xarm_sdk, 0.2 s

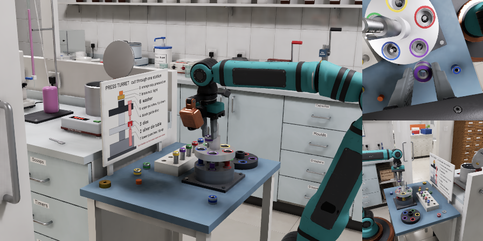R 402 56 1001, 0 -12 -99, -100 -2 0, 29. Camera -548 1196 1442, 67 -70 -26, -72 -69 1
arm.set_servo_cartesian([401.7, 55.8, 1001.1, -180.0, -7.1, -88.8])
arm.set_gripper_position(225)

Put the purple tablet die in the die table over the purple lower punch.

arm.set_servo_cartesian([406.1, 28.2, 972.8, -180.0, -7.9, -89.9])
arm.set_gripper_position(2)
